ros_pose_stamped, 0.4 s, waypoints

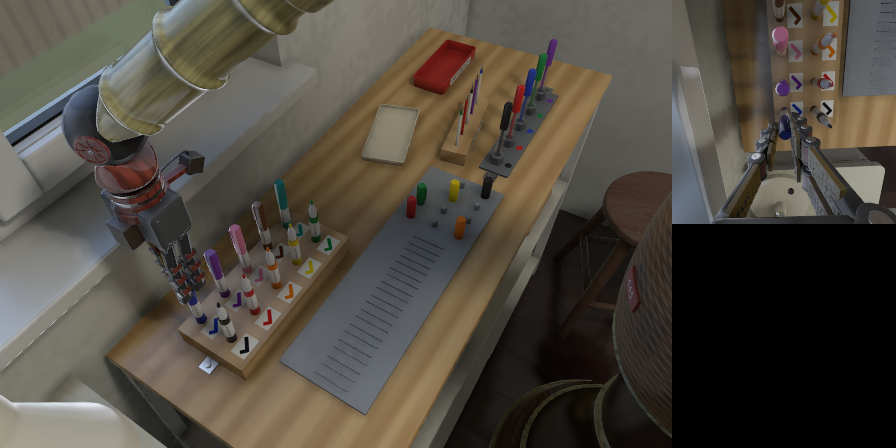R 809 109 141, -1 0 -100, -94 35 1, 16. Camera 463 476 755, 19 -63 -76, -97 -23 -6
pose: {position: {x: 0.8095, y: 0.1092, z: 0.1411}, orientation: {x: 0.570, y: -0.822, z: -0.002, w: 0.002}}
gripper: {position: 0.0161}

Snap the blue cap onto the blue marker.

pose: {position: {x: 0.8096, y: 0.1092, z: 0.1406}, orientation: {x: 0.570, y: -0.822, z: -0.002, w: 0.002}}
gripper: {position: 0.0273}
